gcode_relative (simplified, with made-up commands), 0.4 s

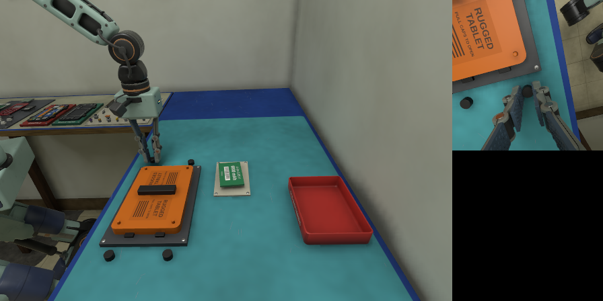R 455 -107 34, 0 0 -100, -92 40 0, 17. Base. Camera 435 -749 400, 30 80 -52, 93 -38 -4

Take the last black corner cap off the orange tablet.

G91 G1 X-0.4 Y0.5 Z-10.5 A0.0 B0.0 C0.0 S6.0
